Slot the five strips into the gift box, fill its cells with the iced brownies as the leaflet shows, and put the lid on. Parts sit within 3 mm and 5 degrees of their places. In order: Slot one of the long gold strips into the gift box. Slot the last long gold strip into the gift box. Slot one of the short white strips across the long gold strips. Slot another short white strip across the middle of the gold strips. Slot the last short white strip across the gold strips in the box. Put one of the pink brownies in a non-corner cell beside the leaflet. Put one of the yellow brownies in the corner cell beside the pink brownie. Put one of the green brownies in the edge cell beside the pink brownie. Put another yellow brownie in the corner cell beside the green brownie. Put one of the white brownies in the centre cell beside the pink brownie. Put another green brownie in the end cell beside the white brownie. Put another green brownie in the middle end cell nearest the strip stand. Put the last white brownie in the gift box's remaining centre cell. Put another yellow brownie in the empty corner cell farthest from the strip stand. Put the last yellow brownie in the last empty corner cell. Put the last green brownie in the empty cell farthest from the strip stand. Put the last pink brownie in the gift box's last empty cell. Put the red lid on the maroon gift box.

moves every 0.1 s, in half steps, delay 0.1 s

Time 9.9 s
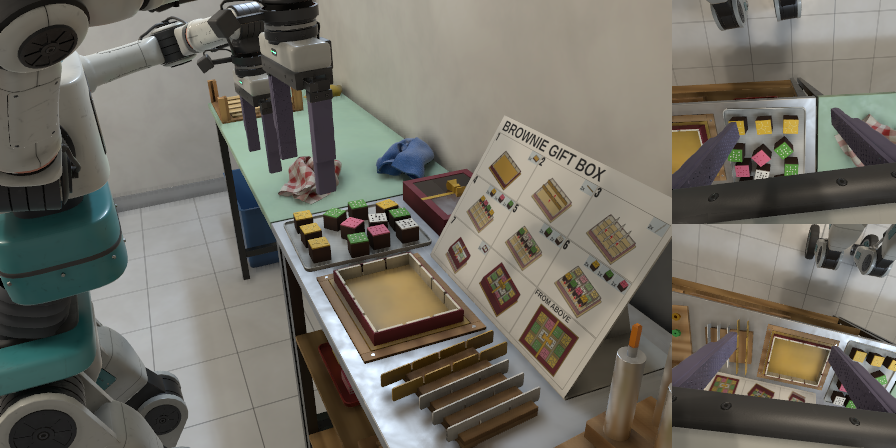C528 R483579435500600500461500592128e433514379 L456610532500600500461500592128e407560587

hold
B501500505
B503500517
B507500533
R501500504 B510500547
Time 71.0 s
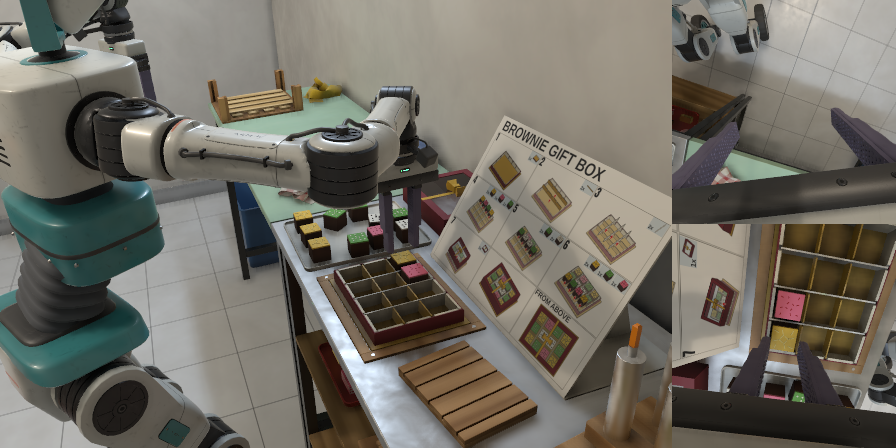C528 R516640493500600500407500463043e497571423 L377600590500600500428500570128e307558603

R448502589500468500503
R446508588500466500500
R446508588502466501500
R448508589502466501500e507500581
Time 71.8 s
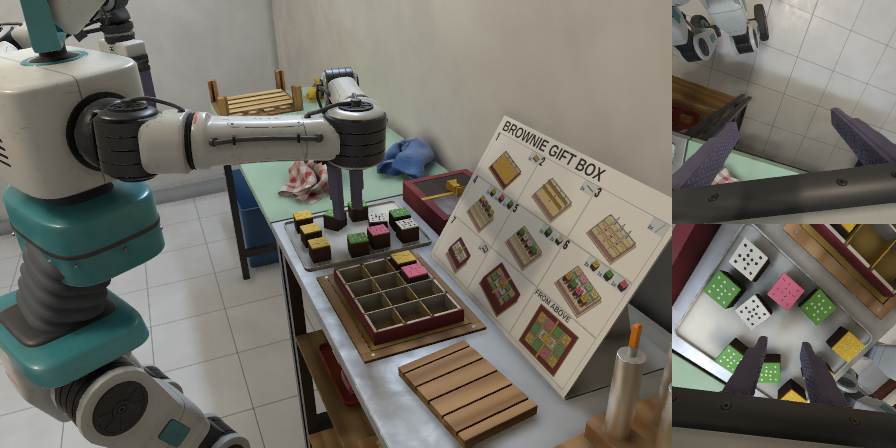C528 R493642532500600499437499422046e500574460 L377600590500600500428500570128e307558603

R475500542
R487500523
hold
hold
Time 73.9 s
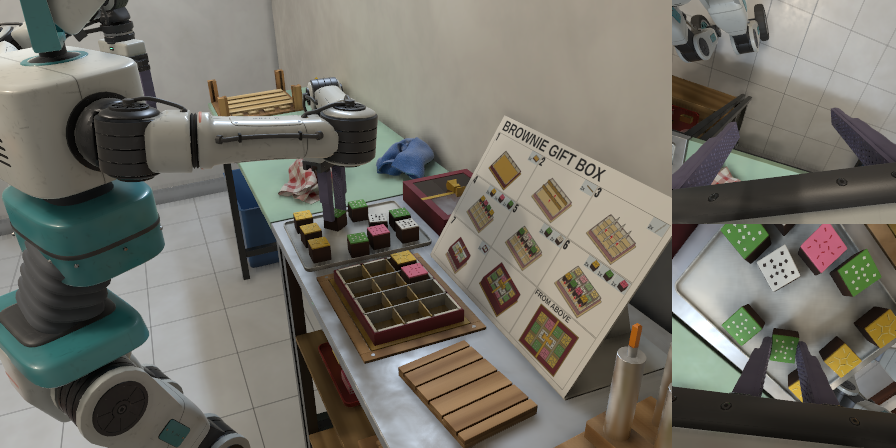C528 R488649540500600500443500418034e498577466 L377600590500600500428500570128e307558603

R501448498
R505428491500502500497
R511426476500504500509
R526450449500510500500
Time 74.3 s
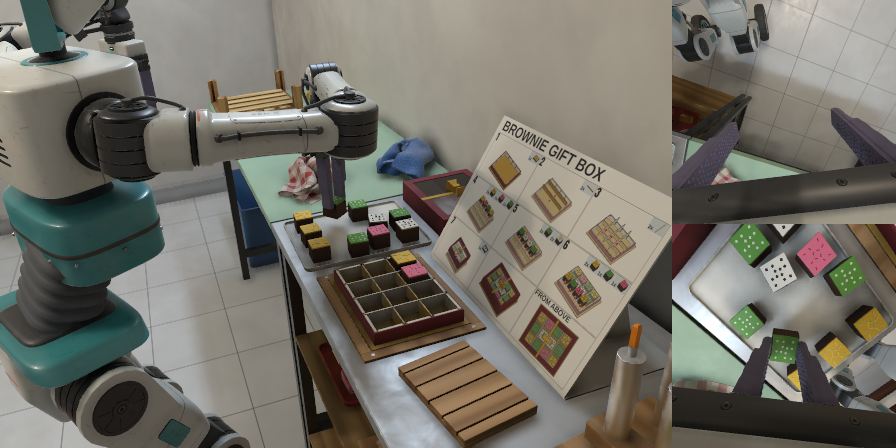C528 R489637539500600501442501419034e499571463 L377600590500600500428500570128e307558603

R540482422499518502497
R546498411499522502500
R546504411498524499500
R546506411498524499500
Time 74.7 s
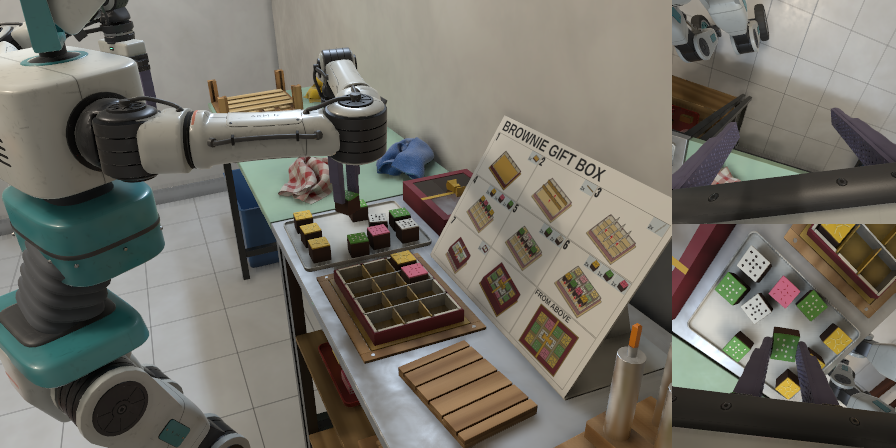C528 R498633522500600501431501428030e501570444 L377600590500600500428500570128e307558603

R546504411499524502500
R546502409499522502500
R546502411498522499500e482488421
R544500411498524499500
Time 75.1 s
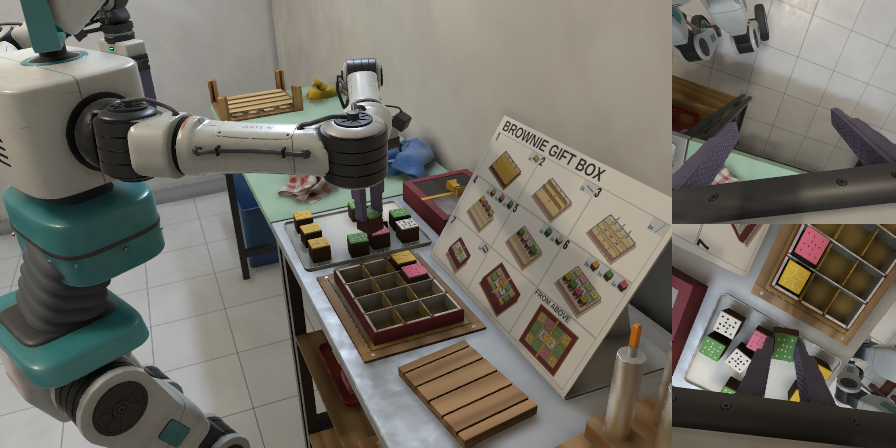C528 R508634502500600501419500441029e498569425 L377600590500600500428500570128e307558603

R546500411498524499500
R546502411498524499500
R546504411500522500500
R544510415500520500500
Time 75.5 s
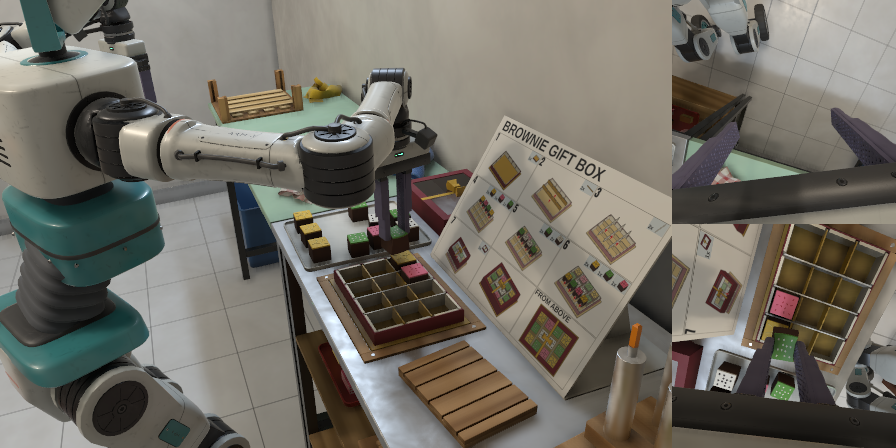C528 R517634484500600500410500455029e493569413 L377600590500600500428500570128e307558603

R540514422498518499500
R531516440498512499500
R521514458 L500500500
R511508478
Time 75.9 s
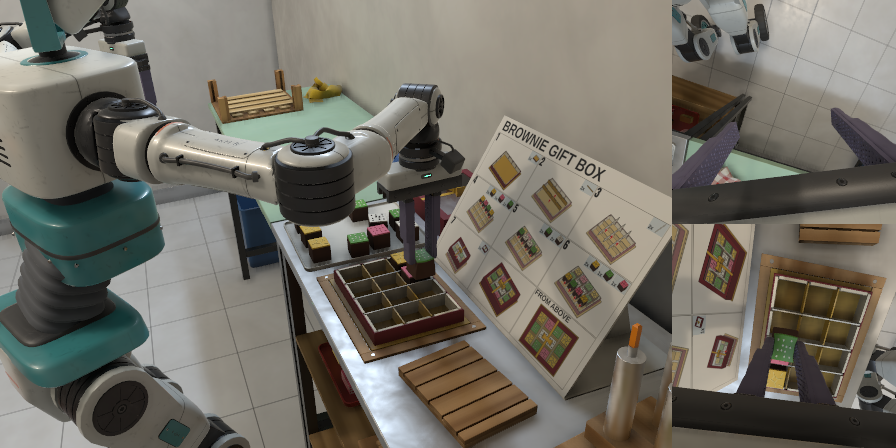C528 R526637468500600500405500467029e487568403 L377600590500600500428500570128e307558603

R504502495
hold
hold
R499520502
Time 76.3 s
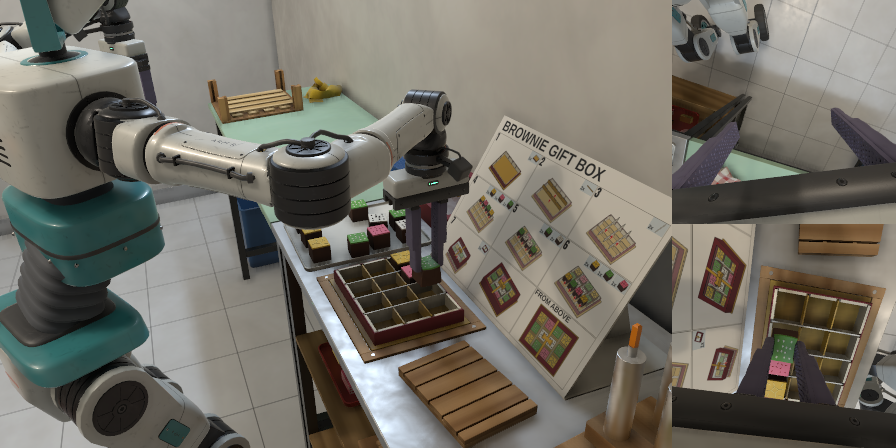C528 R527638465500600500405500468029e486568402 L377600590500600500428500570128e307558603

R499538502500502500500
R499540502
R499534502
R500528500
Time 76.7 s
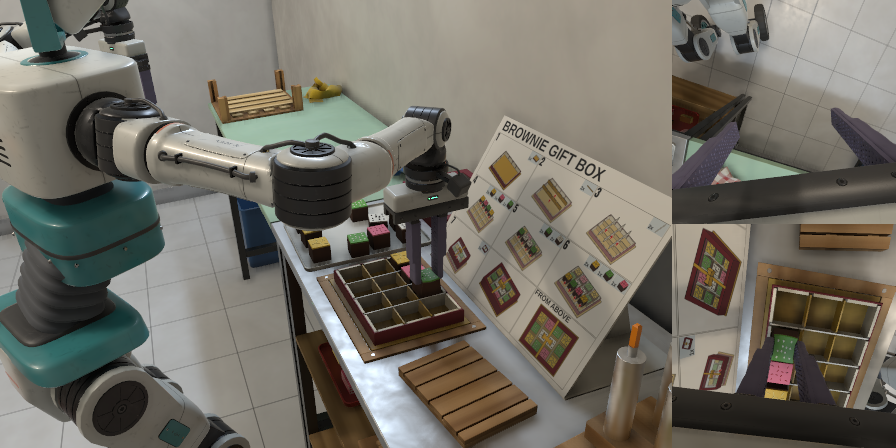C528 R527646465500600500405500468029e487569403 L377600590500600500428500570128e307558603

R500520500500500500509
R500510500
R500502500
hold
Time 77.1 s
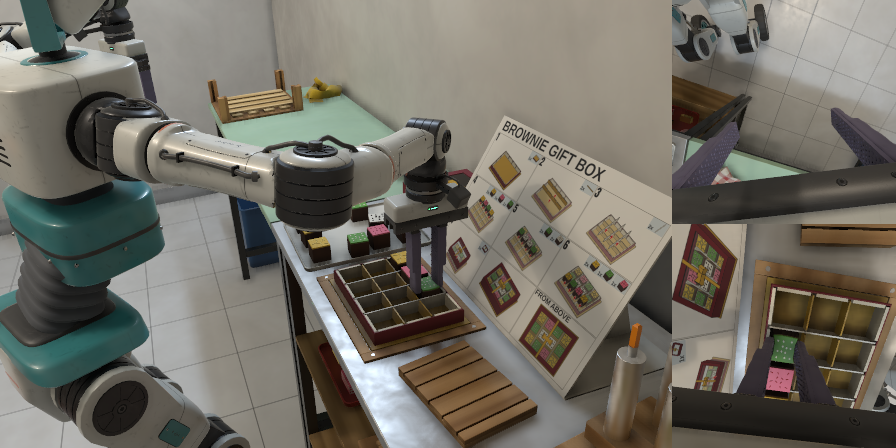C528 R527649465500600500405500468029e487570403 L377600590500600500428500570128e307558603

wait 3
R500500500
hold
hold
R500474500
R496450505500498500500
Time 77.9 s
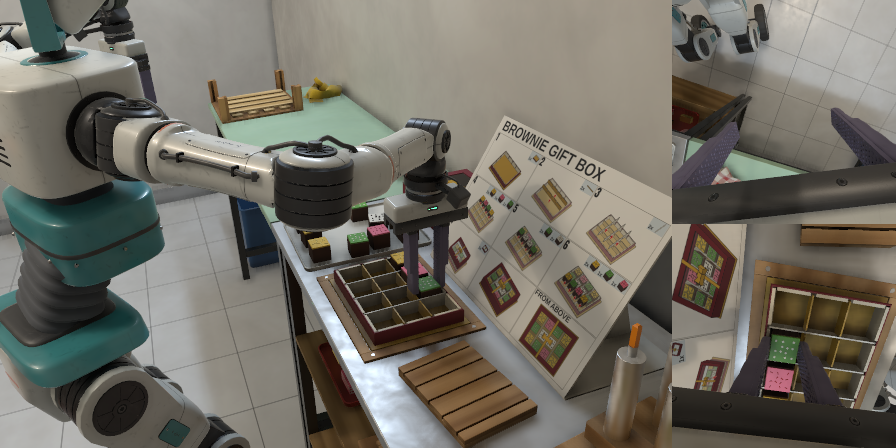C528 R527649465500600500405500468038e487570403 L377600590500600500428500570128e307558603

R479454527500488500500
R462470551500476500503
R455486559500468500500
R457498560500466500500
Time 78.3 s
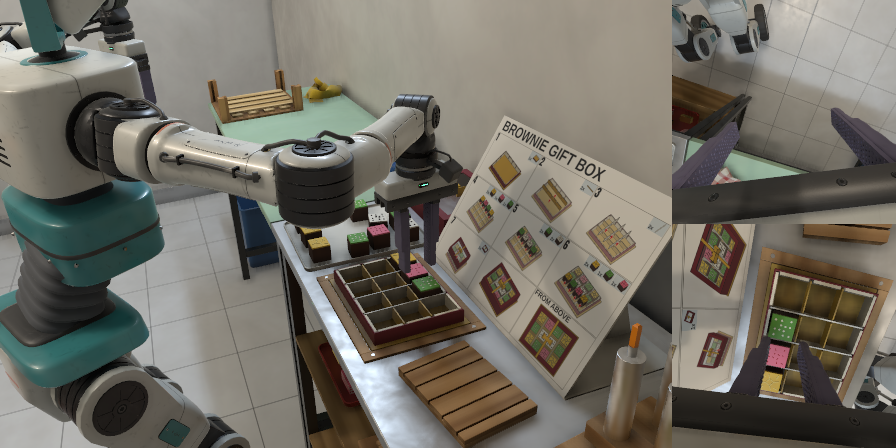C528 R521639473501600500410501456038e489569406 L377600590500600500428500570128e307558603

R457504558499466502500e523500536
R458504556499464502505
R458502556500464500500
R457504558500464500500
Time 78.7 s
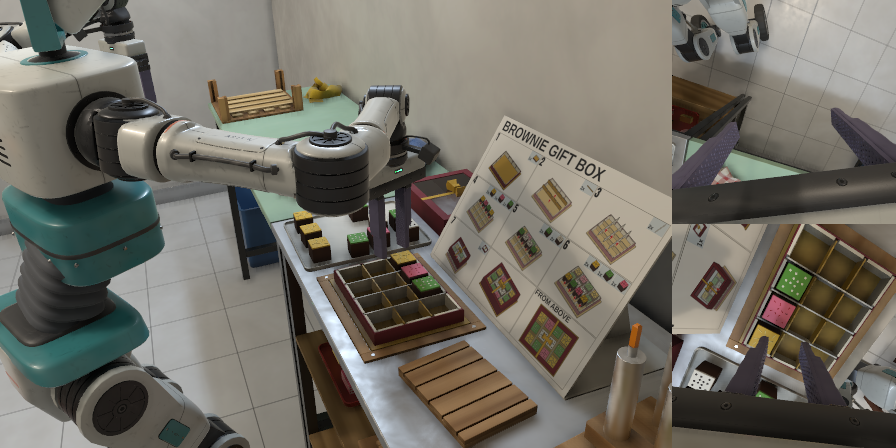C528 R512640486500600500425500434043e494570415 L377600590500600500428500570128e307558603

R459504559502464501500
R457504558502464501500
R458504556500466500500
R458504556500466500503
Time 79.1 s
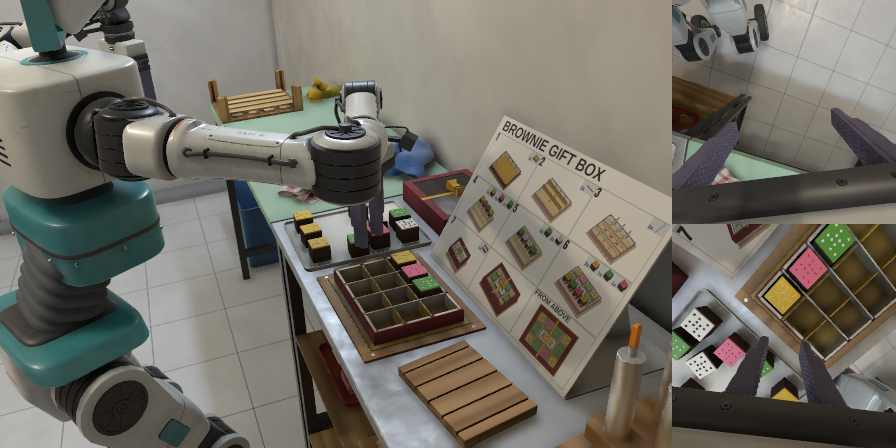C528 R504640497500600500444500417043e497571423 L377600590500600500428500570128e307558603

R458504556500464500500
R458502556500464500500e512498558
R457502558502464501500
R459502559502466501500
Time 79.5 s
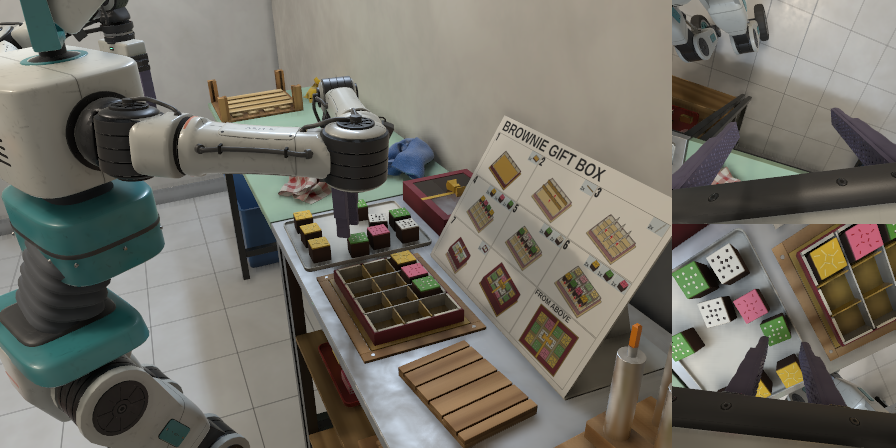C528 R494641510500600499468500405043e500572436 L377600590500600500428500570128e307558603

R458502556499466502500
R458502556500464500500
R457502558502464501500
R457502558502466501500
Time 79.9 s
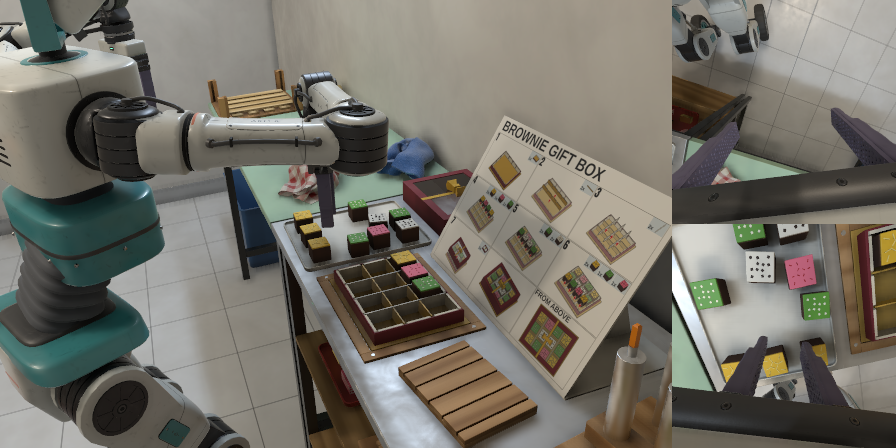C528 R483642525500600500499500400046e500574454 L377600590500600500428500570128e307558603

R458502556500468500500
R459502554500472500500
R465502548502482501500
R474500538502492501500
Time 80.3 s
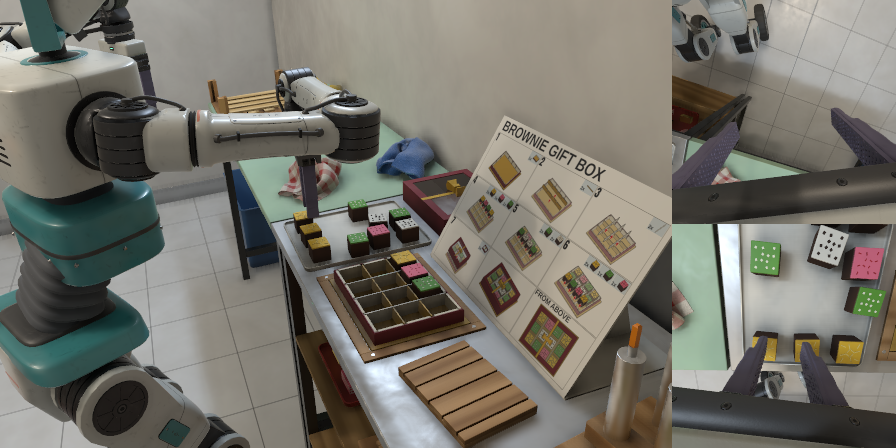C528 R474642537500600499522499402046e498574468 L377600590500600500428500570128e307558603

R485500521
hold
hold
hold
